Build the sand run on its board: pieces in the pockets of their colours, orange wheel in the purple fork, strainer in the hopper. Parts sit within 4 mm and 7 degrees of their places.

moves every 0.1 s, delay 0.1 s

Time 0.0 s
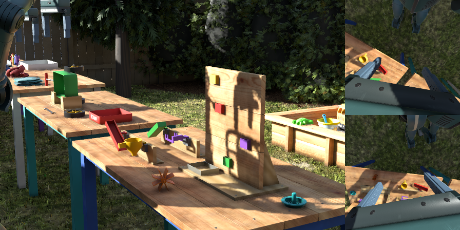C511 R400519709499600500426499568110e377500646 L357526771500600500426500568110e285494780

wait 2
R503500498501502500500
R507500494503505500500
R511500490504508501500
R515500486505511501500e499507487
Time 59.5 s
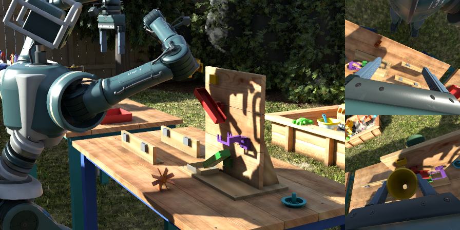C511 R518546710557573538545512411071e505534622 L449533709500600500440500580110e383493744

R515501508501501499500
R514501508501501498500
R512500507
R510501506501500499500
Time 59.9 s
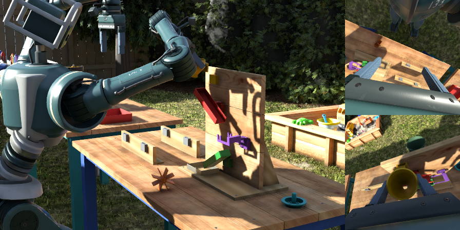C511 R524546713559571539544512411071e505535623 L449533709500600500440500580110e383493744

R509502505
R507503504
R505504504
R504506504
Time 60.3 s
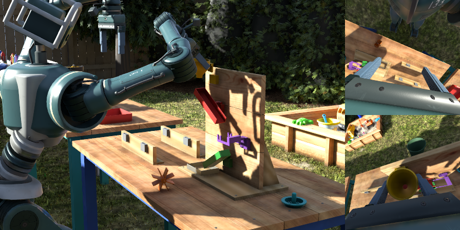C511 R528547716559570539544513411071e506536625 L449533709500600500440500580110e383493744

R503506502
R502505501
hold
R500501500
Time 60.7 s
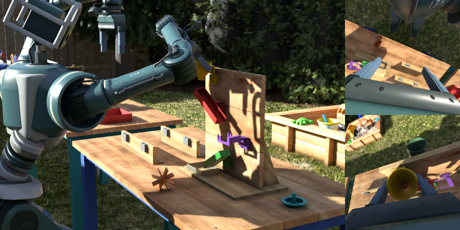C511 R530549717559570539544513411071e506537625 L449533709500600500440500580110e383493744

hold
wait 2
R500502500500501500500
R500503500
hold
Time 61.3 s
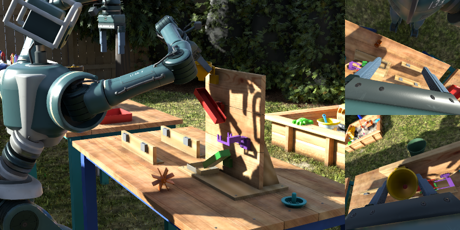C511 R530549717560569539543513411071e506537625 L448533709500600500440500580110e383493744

R500503500
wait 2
R501503500
R503502501
R504501502
R504501502
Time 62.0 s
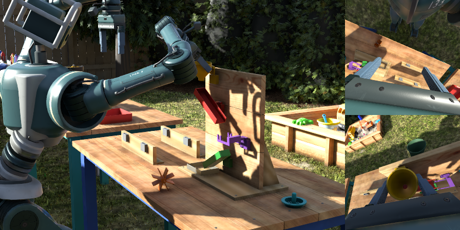C511 R530550717560569539543513411071e506537625 L448533709500600500440500580110e383493744

R503502502
hold
R502501500e499497498
R501500499499499500500
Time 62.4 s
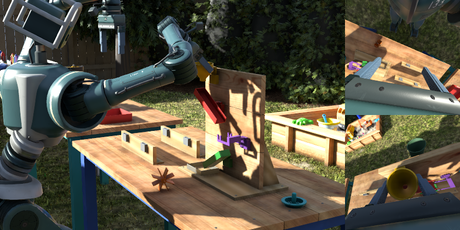C511 R531550717560570539543513411071e506537626 L449533709500600500440500580110e383493744

R501501498498500499500
R501503498497500498500
R500503499496500498500
R499504500496500498500
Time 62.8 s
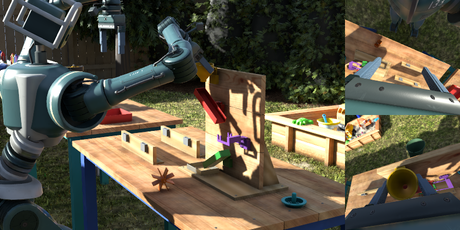C511 R532551717561570538544510411071e506536626 L449533709500600500440500580110e383493744

R499504501496501497500
R499505501496500498500
R499505501497500499500
R499505501498500499500
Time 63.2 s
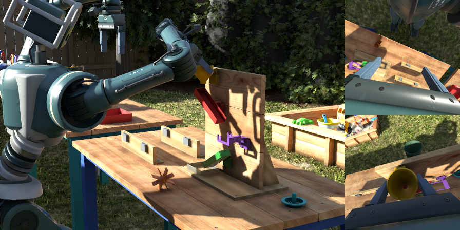C511 R531553717563570533544503410071e506536628 L449533709500600500440500580110e383493744

R499505501
R499505500
R500505500
R500505500
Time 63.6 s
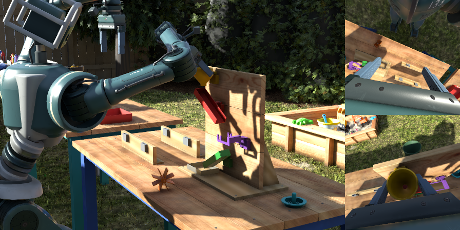C511 R531555717564570532544501410071e506536628 L449533709500600500440500580110e383493744

R499504500
hold
hold
R500500500500500500500
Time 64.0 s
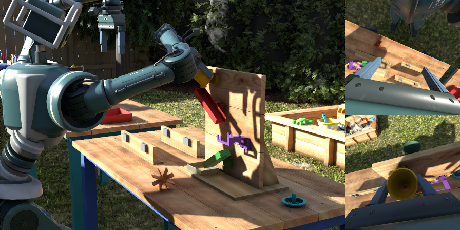C511 R531556717564569532544501410071e506537628 L449533709500600500440500580110e383493744

hold
hold
hold
R500500500500500500517
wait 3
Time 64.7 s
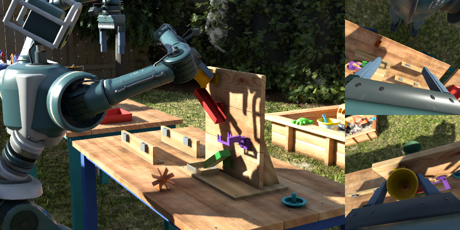C511 R531556718564569532544501410083e506537628 L448533709500600500440500580110e383493744

hold
hold
R494495497499500501500
R488490494
R485485493
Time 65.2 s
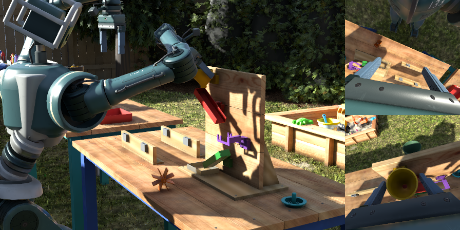C511 R530555717564570532544501410088e506536628 L449533709500600500440500580110e383493744

R485486492500499500460
R487495492499497502460
R488507491497494504460
R486521486496490507460
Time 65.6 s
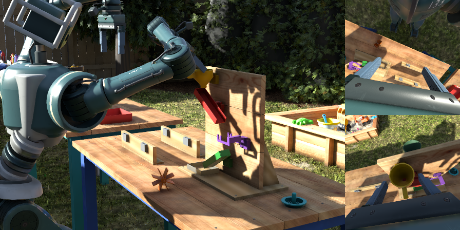C511 R524551714562571533546500411077e505534626 L448533709500600500440500580110e383493744

R482534481495485509460
R480543476494480511460
R479549473493477512463
R479551472494476512500
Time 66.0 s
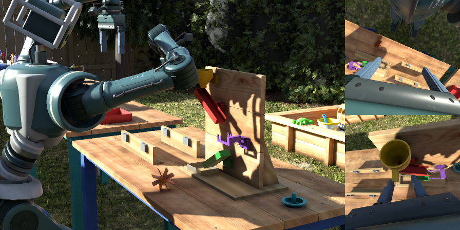C511 R516564706545580539564501423041e507542614 L448533709500600500440500580110e383493744

R480551471496476512500e493529456
R481551471497476512500e489527456
R483551471498476511500e485523458
R485551470500476511500
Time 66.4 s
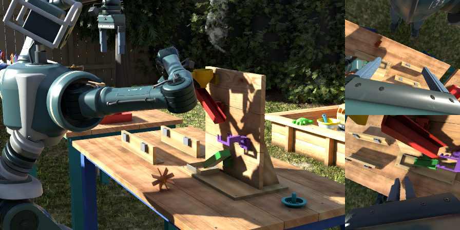C511 R507586693514588545586511451013e505555596 L448533709500600500440500580110e383492744

R486550470501476511500
R487550470502476511500
R489548471504477510500
R492542474504480509500
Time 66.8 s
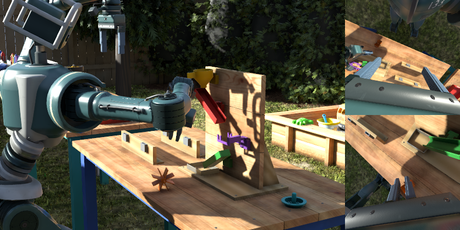C511 R501609680483587546595527484013e497564581 L448533709500600500440500580110e383493744

R495535479504484507500
R497525487503488504500
R498515494502493503500
R498507498
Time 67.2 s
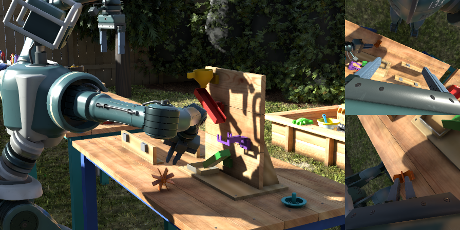C511 R498624670463581545592537509013e493567576 L449533709500600500440500580110e383493744

R499502499500499500500
R500500500
hold
hold
hold
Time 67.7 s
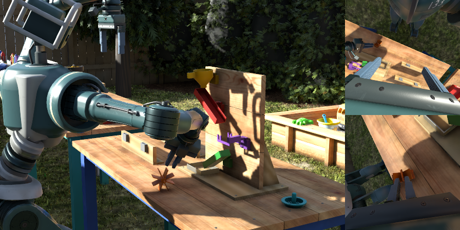C511 R498626670460580544592538512013e493568576 L449533709500600500440500580110e383493744

R498504503500497500500
R497509506501495500500
R496512507501496500500
R495512507
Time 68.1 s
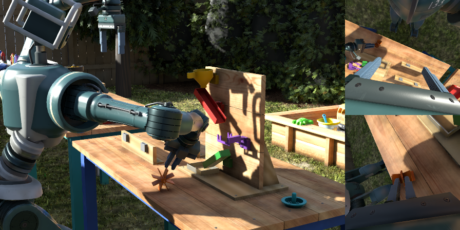C511 R497628672458580543591538516013e495569578 L449533709500600500440500580110e383493744

R494510506
R495508504
R497505503
hold
